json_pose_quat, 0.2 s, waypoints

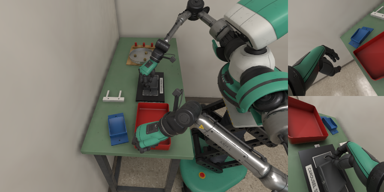R 489 -94 72, 2 5 -100, 76 64 5, 0, tips 15 39 124, 24 54 125, 6 53 126, -10 43 56, -22 41 51. L 464 332 169, 0 1 -100, -100 1 0, 21, tips 15 -29 124, 24 -65 125, 6 -64 125, -10 -40 66, -22 -39 60. Base. Camera 448 622 695, 6 -70 -71, -100 -7 -2
{"right": {"position": [0.489, -0.094, 0.072], "rotation": [0.001, 0.421, 0.907, 0.027], "gripper": 0.000, "thumb": [0.015, 0.039, 0.124], "index": [0.024, 0.054, 0.125], "middle": [0.006, 0.053, 0.126], "ring": [-0.010, 0.043, 0.056], "little": [-0.022, 0.041, 0.051]}, "left": {"position": [0.464, 0.332, 0.169], "rotation": [0.001, -0.704, 0.710, 0.002], "gripper": 0.021, "thumb": [0.015, -0.029, 0.124], "index": [0.024, -0.065, 0.125], "middle": [0.006, -0.064, 0.125], "ring": [-0.010, -0.040, 0.066], "little": [-0.022, -0.039, 0.060]}, "base": [0.000, 0.000, 0.000]}

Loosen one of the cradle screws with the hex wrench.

{"right": {"position": [0.495, -0.088, 0.073], "rotation": [-0.003, 0.290, 0.956, 0.031], "thumb": [0.017, 0.054, 0.119], "index": [0.022, 0.046, 0.123], "middle": [0.006, 0.045, 0.121]}, "left": {"index": [0.024, -0.064, 0.125], "middle": [0.006, -0.065, 0.125]}}
